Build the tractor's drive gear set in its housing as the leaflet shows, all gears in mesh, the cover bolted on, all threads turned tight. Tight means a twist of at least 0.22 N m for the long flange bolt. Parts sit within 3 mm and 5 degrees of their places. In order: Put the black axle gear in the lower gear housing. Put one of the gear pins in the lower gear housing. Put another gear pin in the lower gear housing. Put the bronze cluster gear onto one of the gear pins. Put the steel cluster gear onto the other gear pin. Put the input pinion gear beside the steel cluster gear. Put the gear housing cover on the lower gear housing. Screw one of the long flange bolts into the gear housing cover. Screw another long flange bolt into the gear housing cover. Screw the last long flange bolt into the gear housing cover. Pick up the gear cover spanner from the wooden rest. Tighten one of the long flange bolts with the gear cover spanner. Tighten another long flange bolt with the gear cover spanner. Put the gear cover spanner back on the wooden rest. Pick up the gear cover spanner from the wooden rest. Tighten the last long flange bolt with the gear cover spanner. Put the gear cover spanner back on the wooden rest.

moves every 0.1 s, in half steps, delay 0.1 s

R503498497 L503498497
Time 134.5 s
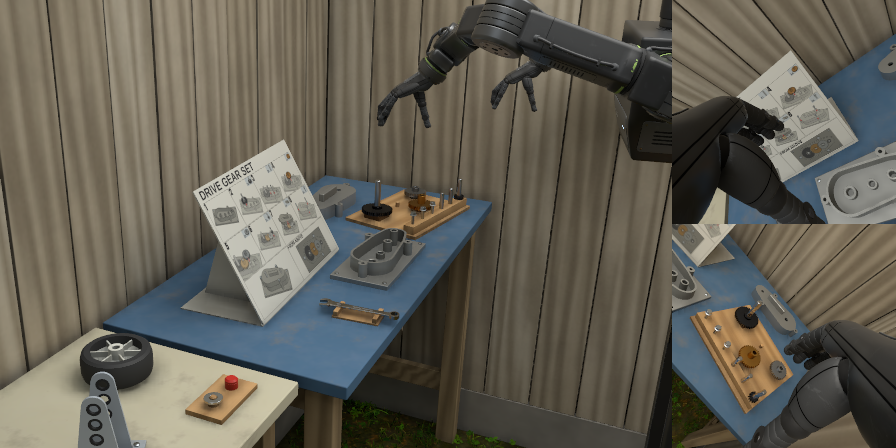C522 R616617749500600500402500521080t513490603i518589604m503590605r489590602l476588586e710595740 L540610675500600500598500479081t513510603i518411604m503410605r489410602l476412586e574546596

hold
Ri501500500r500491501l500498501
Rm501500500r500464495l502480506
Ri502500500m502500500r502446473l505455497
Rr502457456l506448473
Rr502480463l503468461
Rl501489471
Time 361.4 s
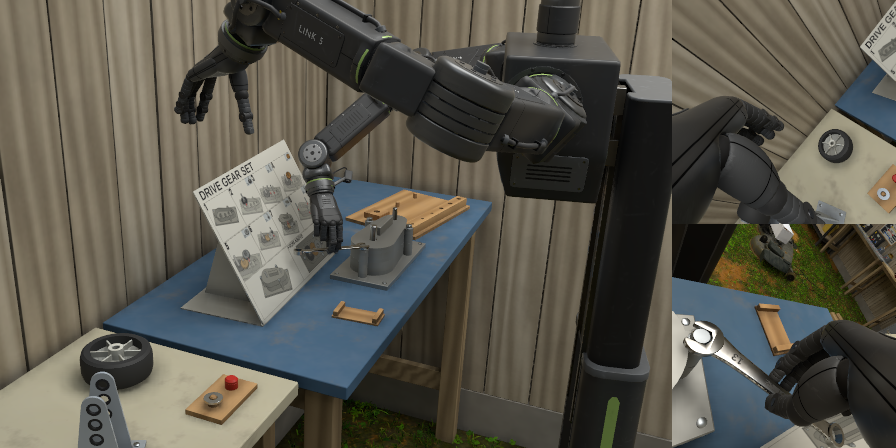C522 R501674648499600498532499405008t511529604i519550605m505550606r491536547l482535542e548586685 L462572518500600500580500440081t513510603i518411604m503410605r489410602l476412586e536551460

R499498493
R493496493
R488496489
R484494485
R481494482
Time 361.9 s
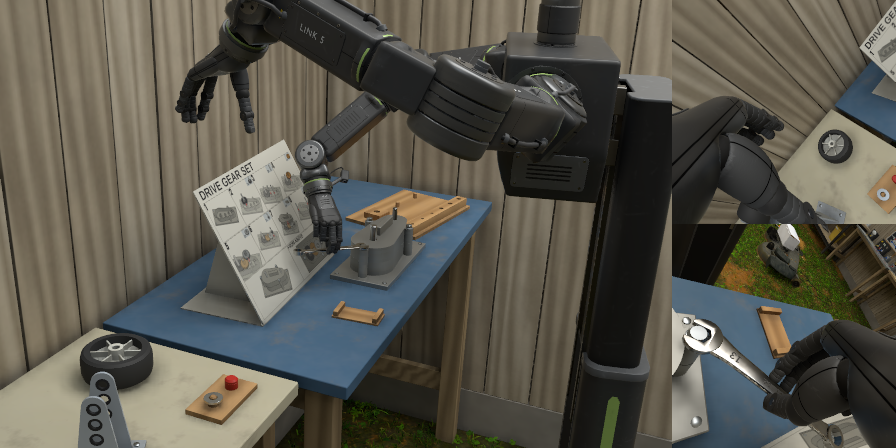C522 R500674647500600498536499407008t513529605i519550605m505549606r491536547l482535542e546586683 L462571519500600500580500440081t513510603i518411604m503410605r489410602l476412586e535551460

R485494486
hold
R500496497501500501500
R503498500
Rt501516494i500492497m500491495
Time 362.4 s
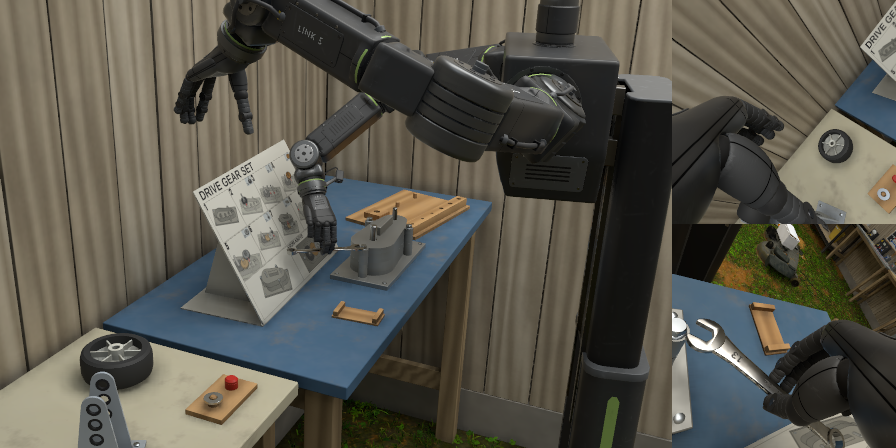C522 R497673645499600499536499407008t513528605i519550605m505549606r491536547l482535542e544586681 L461572518500600500580500440081t513510603i518411604m503410605r489410602l476412586e536551460

hold
R503496500500502500500
R503476500500510500500
R503454500500520500500
R507438507500532500500
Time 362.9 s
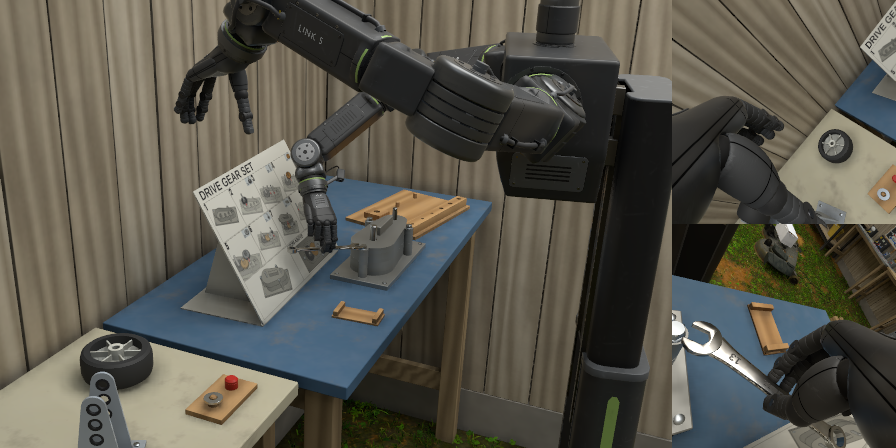C522 R497672645499600499533499406008t512528605i520549605m505549605r491536547l482535542e545586682 L461572518500600500580500440081t513510603i518411604m503410605r489410602l476412586e536551460

R513434515500542500500i498494498
R524446530497546500500
R536462543497550500500e571466552
R544478552497550500500
R548490556499550501500
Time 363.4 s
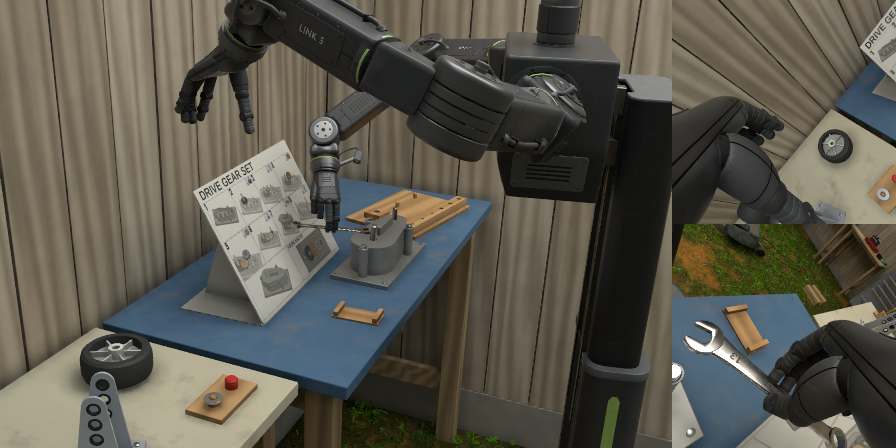C522 R501662650499600499505499400008t513528605i519550605m505549605r491536547l482535542e555578691 L462571518500600500580500440081t513510603i518411604m503410605r489410602l476412586e536551460

R549498558500550500500
R549502558500550500500e589500536
R549502558499550499500
R551504559497550500500
R548502559499550501500
